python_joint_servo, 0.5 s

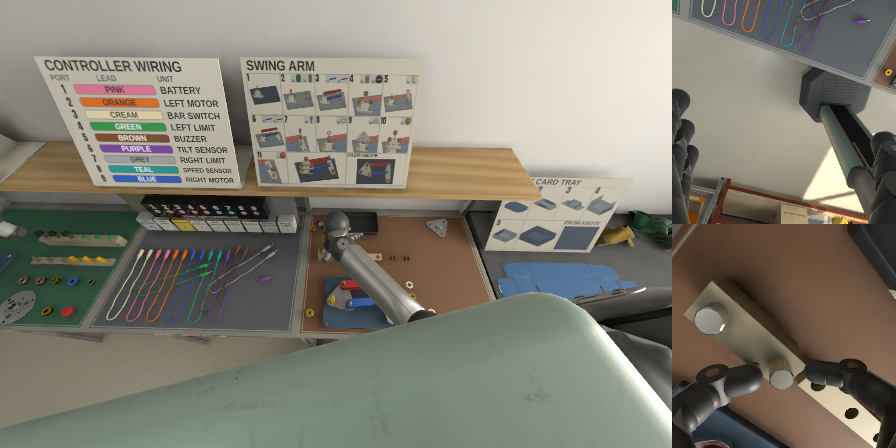R joints 8 1 -27 88 26 -89 56, 504 -104 843, 11 -4 -99, 58 -81 10, 27, tips 0 -23 128, 23 103 129, 0 21 131, -23 102 129. L joints 9 139 6 117 -77 50 -148, 361 429 1380, 0 0 -100, 0 -100 0, 126, tips 0 76 145, 23 -74 147, 0 -74 147, -23 -74 147. Torso joints 901. Base. Head -13 56. Camera 123 -14 1615, 54 -13 -83, -22 -97 0
right.servo_j([0.138, 0.018, -0.478, 1.536, 0.450, -1.560, 0.976])
right.gripper.move(0.027)
right.move_thumb(0.000, -0.023, 0.128)
right.move_index(0.023, 0.103, 0.129)
right.move_middle(0.000, 0.021, 0.131)
right.move_ring(-0.023, 0.102, 0.129)
left.servo_j([0.162, 2.425, 0.097, 2.048, -1.346, 0.869, -2.588])
left.gripper.move(0.126)
left.move_thumb(0.000, 0.076, 0.145)
left.move_index(0.023, -0.074, 0.147)
left.move_middle(0.000, -0.074, 0.147)
left.move_ring(-0.023, -0.074, 0.147)
torso.move(0.901)
base.move(0.000, 0.000, 0.000)
head.move(-0.227, 0.976)

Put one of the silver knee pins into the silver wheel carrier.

right.servo_j([0.139, 0.017, -0.479, 1.533, 0.450, -1.558, 0.976])
right.gripper.move(0.015)
right.move_thumb(0.000, -0.018, 0.129)
right.move_index(0.023, 0.102, 0.129)
right.move_middle(0.000, 0.015, 0.131)
left.servo_j([0.160, 2.425, 0.098, 2.047, -1.345, 0.869, -2.588])
head.move(-0.225, 0.976)
